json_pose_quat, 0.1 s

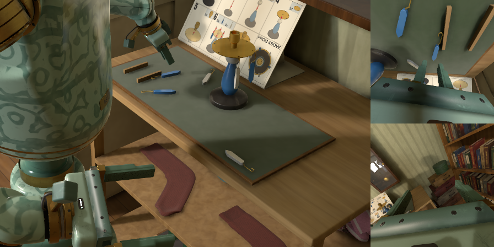R 359 -391 1085, 87 49 -7, 46 -85 -25, 110. L 152 558 808, 35 30 -89, -62 78 2, 27. Base. Camera 513 -1008 1656, -15 81 -56, 98 21 4
{"right": {"position": [0.359, -0.391, 1.085], "rotation": [0.255, -0.725, -0.097, -0.633], "gripper": 0.110}, "left": {"position": [0.152, 0.558, 0.808], "rotation": [0.219, -0.316, 0.919, 0.087], "gripper": 0.027}, "base": [0.000, 0.000, 0.000]}

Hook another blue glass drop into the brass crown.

{"left": {"position": [0.153, 0.561, 0.801], "rotation": [0.221, -0.332, 0.914, 0.080]}}
